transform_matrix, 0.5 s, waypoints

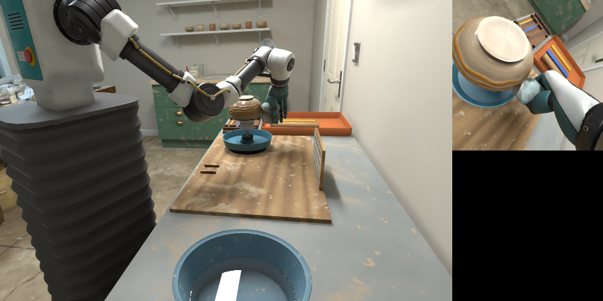R 514 -400 125, -14 -16 -98, 76 62 -21, 0, tips 17 46 122, 22 59 125, 4 55 125, -13 51 122, -28 54 109. Base. Camera -406 -890 412, 73 58 -36, 60 -80 -5
matrix: -0.635 0.759 -0.145 0.514 0.772 0.616 -0.156 -0.400 -0.029 -0.211 -0.977 0.125; gripper: 0.000; thumb: 0.017 0.046 0.122; index: 0.022 0.059 0.125; middle: 0.004 0.055 0.125; ring: -0.013 0.051 0.122; little: -0.028 0.054 0.109
base: 0.000 0.000 0.000

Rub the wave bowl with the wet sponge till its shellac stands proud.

matrix: -0.757 0.632 -0.164 0.546 0.653 0.744 -0.142 -0.369 0.032 -0.215 -0.976 0.115; thumb: 0.018 0.067 0.111; index: 0.020 0.041 0.118; middle: 0.004 0.048 0.121
